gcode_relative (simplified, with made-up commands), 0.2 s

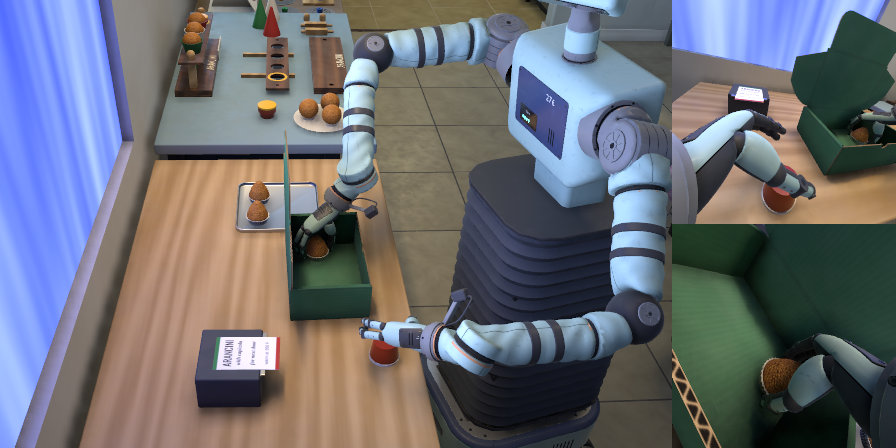R 568 -50 19, 0 0 -100, 99 11 0, 46, tips 13 9 105, 18 67 105, 4 67 105. L 527 275 97, -11 -84 -53, -99 13 0, 74, tips 13 4 105, 18 -82 106, 4 -83 105. Base. Camera 922 1094 989, -26 -76 -60, -95 30 4

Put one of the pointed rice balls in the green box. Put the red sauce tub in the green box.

T1 M100 (thumb) 0.0 -6.2 0.1
T1 M100 (index) 0.3 4.3 0.2
T1 M100 (middle) 0.3 2.5 0.4
T2 G91 G1 X0.0 Y0.0 Z0.0 A0.0 B0.0 C0.0 S73.7
